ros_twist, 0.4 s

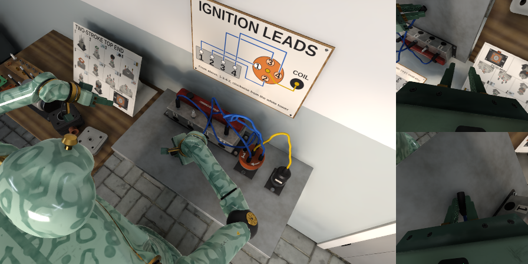R 474 57 28, 2 49 -87, 45 77 44, 17. L 434 336 207, 58 -27 -77, 3 95 -31, 33. Base. Camera 166 -280 948, 41 30 -86, 57 -82 -1

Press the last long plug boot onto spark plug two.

right_twist: {linear: {x: -0.001, y: 0.009, z: 0.240}, angular: {x: -0.08, y: -0.91, z: 0.24}}
right_gripper: {position: 0.000}
left_twist: {linear: {x: 0.000, y: 0.000, z: 0.000}, angular: {x: 0.00, y: 0.00, z: 0.00}}
left_gripper: {position: 0.033}
cmd_vel: {linear: {x: 0.000, y: 0.000}, angular: {z: 0.000}}
